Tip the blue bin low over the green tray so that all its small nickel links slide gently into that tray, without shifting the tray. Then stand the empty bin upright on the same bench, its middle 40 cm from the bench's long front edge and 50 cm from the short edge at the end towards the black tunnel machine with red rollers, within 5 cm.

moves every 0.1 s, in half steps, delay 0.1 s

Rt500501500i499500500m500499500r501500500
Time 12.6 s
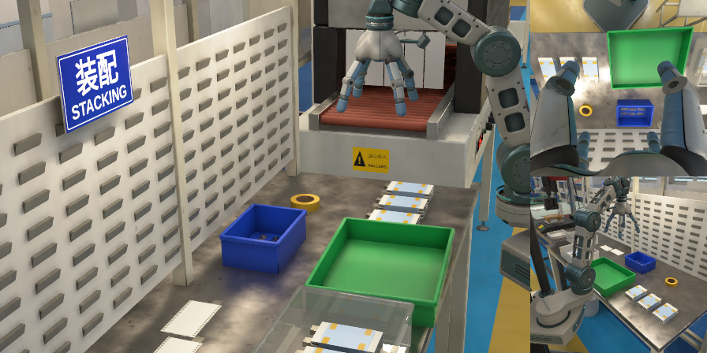C521 R555611660500600500408500460160t500407658i593500658m500593658r407500658e616584650

Rt500509501i498500500m500498500r502500500
Rt500516503i494500501m500480506r506500501
Rt500517503i493500502m500480506r507500502
Rt500518501i492500502m500480505r508500502
Rt500515499i493500501m500480503r507500501
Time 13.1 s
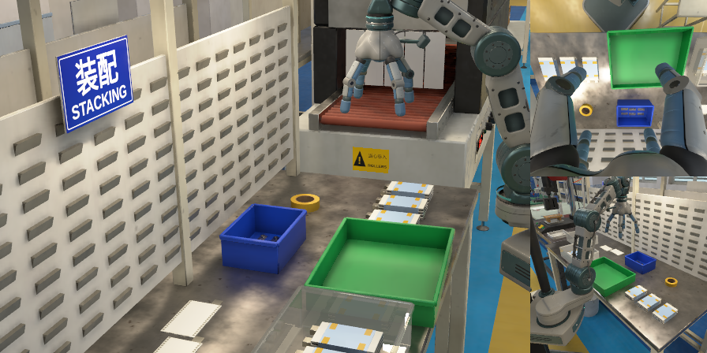C521 R555611660500600500408500460134t500424661i587500659m500577663r413500659e616584650

Rt500513498i494500500m500480502r506500500
Rt500512497i494500500m500480501r506500500
Rt500508498i494500500m500480500r506500500
Ri493500500m500480498r507500500
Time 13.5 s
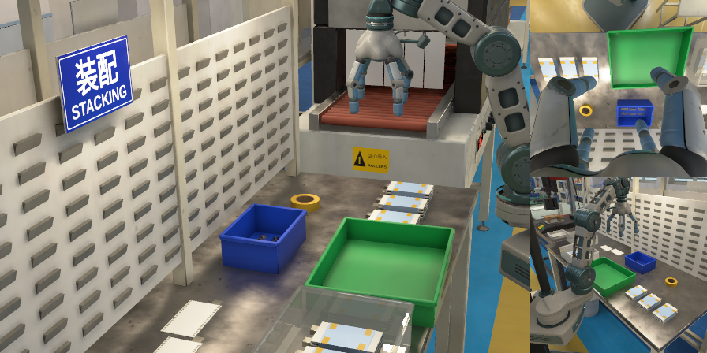C521 R555611660500600500408500460098t500440659i580500660m500557665r420500660e616584650

Ri493500500m500480497r507500500
Ri493500500m500480496r507500500
Ri493500500m500481495r507500500
Ri493500499m500481494r507500499
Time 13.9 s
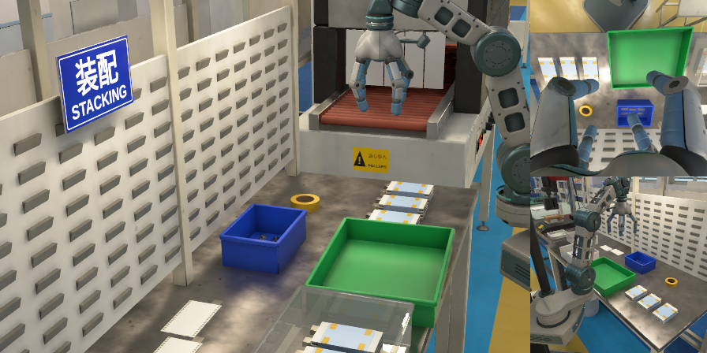C521 R555611660500600500408500460068t500444657i571500660m500531662r429500660e616584650

R500494500i494500499m500482493r506500499
R500482500i494500499m500482492r506500499e500482500
R500466500i494500499m500483491r506500499e502464499
R503452501m500484490e497456499
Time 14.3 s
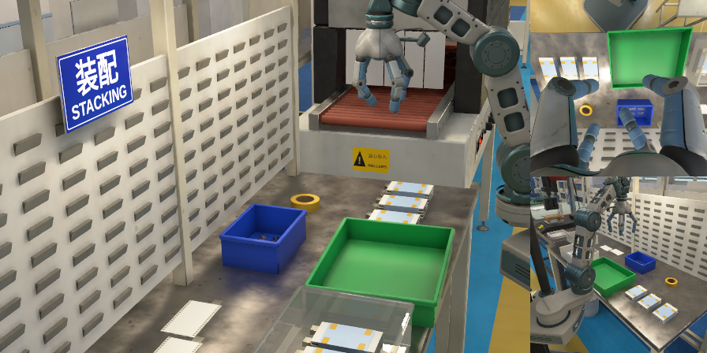C521 R555609660500600500408500460049t500444657i564500659m500512655r436500659e615583650

R500446500i497500499m500484489r503500499e493460500
R498450501m500486489e496458500
R500454500m500490490e500456500
R503460501m500493492e503456501
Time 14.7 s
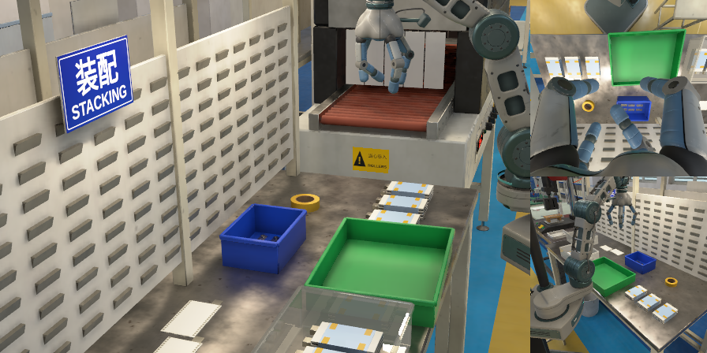C521 R555597660500600500408500460028t500444657i560500658m500491642r440500658e615571650

R500470500m500496493e510456501
Rm500497494e510472501
Rm500497494
Rm500498495
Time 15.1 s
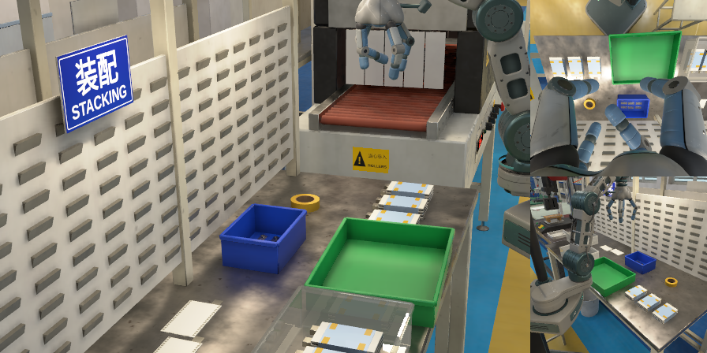C521 R555593660500600500408500460022t500444657i560500658m500485633r440500658e616565650

Rm500499497
hold
hold
Re499500487
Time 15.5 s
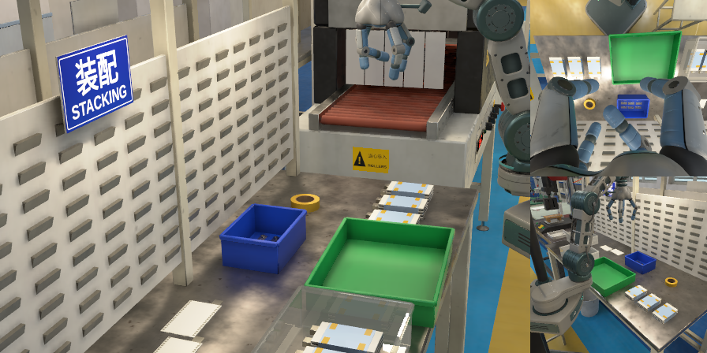C521 R555593660500600500408500460021t500444657i560500658m500484629r440500658e616565650

Re497498476
Re495498473
Re495500473
Re493502474
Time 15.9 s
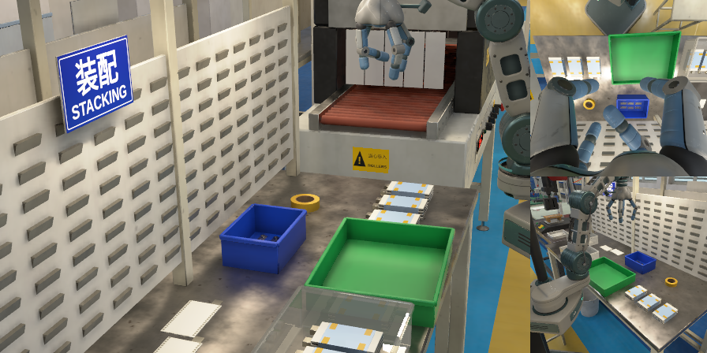C521 R555593660500600500408500460021t500444657i560500658m500484629r440500658e615565647

Re490502473
Re490504473
Re490504476
R492510498501500502500
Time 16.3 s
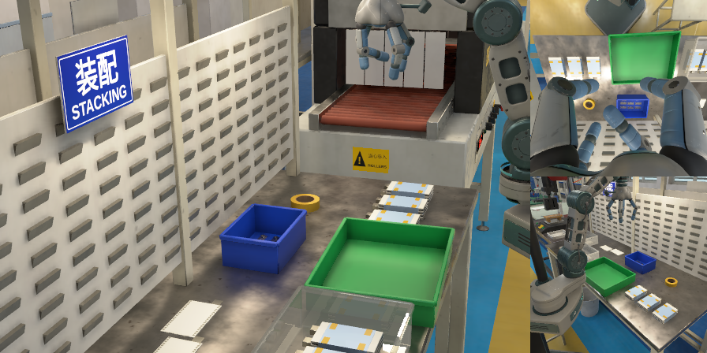C521 R555593660500600500408499460021t500444657i560500658m500484629r440500658e614565641

R481522495503500505500
R464542494504500514500
R451558493505500520500
R460552492505500520500
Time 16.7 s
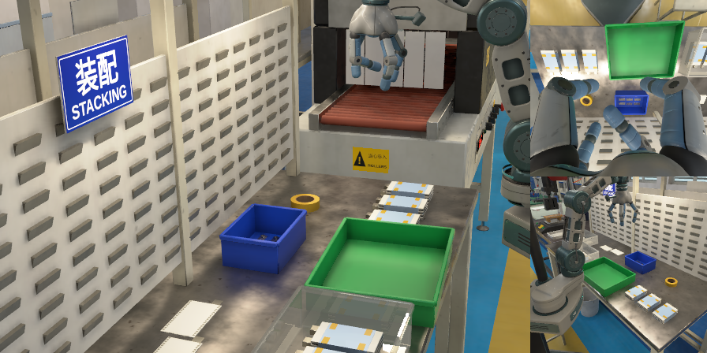C521 R549599659493600501409494460021t500444657i560500658m500484629r440500658e615565637

R474534495504500514500
R482522497502500511500
R483522499504500510500
R484522501504500510500e522496543
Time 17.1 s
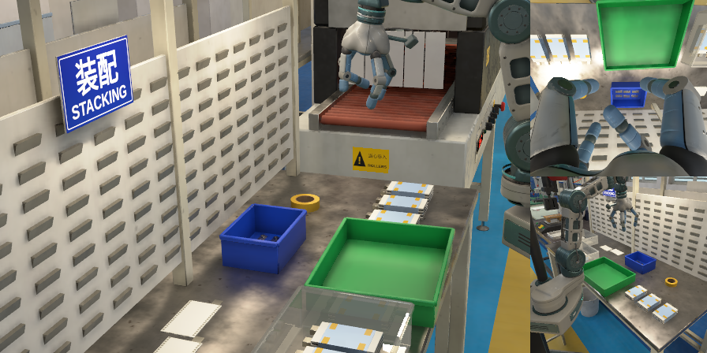C521 R542608658483598504410486459021t500444657i560500658m500484629r440500658e619564636

R487520498504498510500e526496564
R489520502503498508500e525498555
R483524496504492510500e522498536
R473538491508474514500
